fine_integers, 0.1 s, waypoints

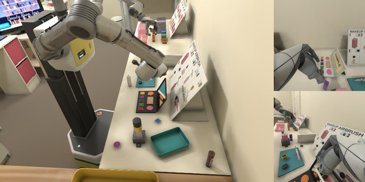R 584 -37 167, -25 43 -87, 60 77 21, 0, tips 22 47 87, 19 51 134, 6 47 80, -11 43 72. L 452 420 200, 24 -53 -82, -91 -42 0, 16, tips 16 -28 122, 18 -73 123, 7 -47 80, -11 -44 71. Base. Camera 804 -875 778, -30 71 -64, 95 30 -10
58442,-3750,16705,-8161,-25895,-4832,0,2246,4747,8672,1874,5055,13413,648,4716,8028,-1101,4345,7182,45169,41980,19976,22869,-14657,7238,1572,1595,-2806,12247,1763,-7313,12332,710,-4682,8032,-1083,-4386,7121,0,0,0

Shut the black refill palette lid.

59829,-3172,16753,-7011,-26161,-4867,0,2293,4811,8707,1869,5136,13458,637,4693,8048,-1067,4332,7241,45182,42008,19920,22807,-14815,7138,1605,1560,-2655,12261,1722,-7241,12333,710,-4689,8003,-1083,-4382,7068,-4,20,4
